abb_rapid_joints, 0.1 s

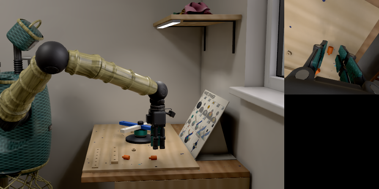R joints 136 42 37 102 -60 -69 -153, 746 -300 86, 0 1 -100, 19 -98 -1, 34. Torso joints 456. Camera 696 -1840 519, -1 99 -14, 100 1 -1
MoveAbsJ [136.3,42.5,37.3,101.7,-59.5,-68.7,-152.8], vmax, fine, tool0;
g_MoveTo 34.5;
Set_torso [456.2];

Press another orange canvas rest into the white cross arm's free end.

MoveAbsJ [135.6,42.3,36.6,102.2,-60.5,-67.3,-152.3], vmax, fine, tool0;
